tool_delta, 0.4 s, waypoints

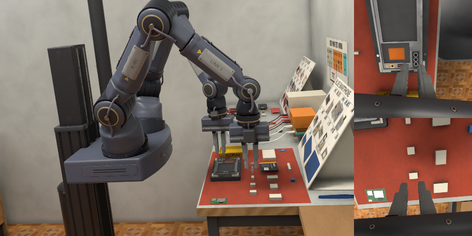R 177 415 1155, 0 100 0, 99 0 -17, 16. L 112 446 1427, 0 100 0, -96 0 28, 13. Base. Camera 1286, -2 22 98, 100 10 0

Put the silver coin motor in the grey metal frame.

R500500500500500500500 L466479491500500570500 B500500500
